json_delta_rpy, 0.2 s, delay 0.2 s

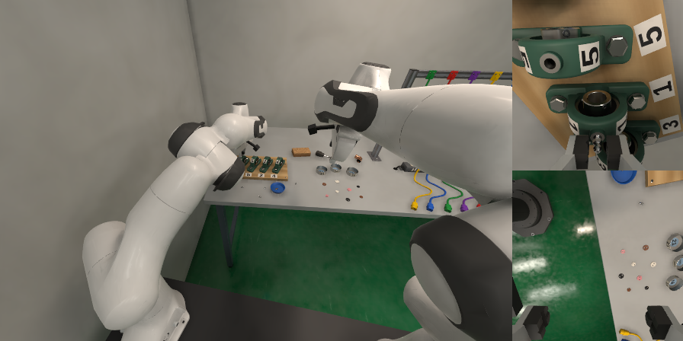R 538 -138 338, 9 12 -99, 99 -7 8, 80. L 793 268 101, 0 0 -100, -95 30 0, 14. Camera -80 16 725, 76 15 -64, 19 -98 0

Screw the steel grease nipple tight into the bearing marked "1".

{"right": {"position": {"x": 0.0, "y": -0.1, "z": 0.0}}, "left": {"position": {"x": 0.4, "y": -0.5, "z": 0.1}, "rotation": {"roll": 0.0, "pitch": 0.0, "yaw": 2.4}}}
